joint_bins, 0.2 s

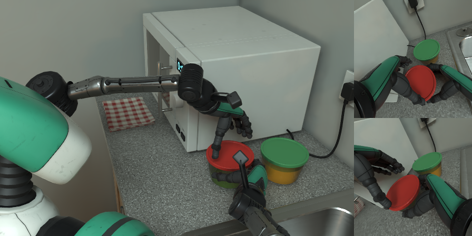R joints 37 130 -35 140 143 16 46, 515 -275 44, 52 74 -42, 82 -57 0, 89, tips 15 -5 124, 21 100 124, 4 98 125, -13 93 122, -28 94 107. L joints 133 -13 -88 61 87 -71 62, 534 -261 105, -4 -16 -99, -94 35 -2, 96, tips 15 17 120, 21 -109 122, 4 -110 123, -13 -110 120, -28 -98 106. Torso joints 119. Camera -150 -443 603, 77 38 -52, 45 -89 1

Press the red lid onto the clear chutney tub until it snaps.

128 128 128 128 128 128 128 196 128 128 128 128 128 128 128 128 128 128 128 128 128 128 128 128 130 128 131 127 129 129 255 128 126 129 128 134 129 128 134 128 128 133 128 128 129 129 128
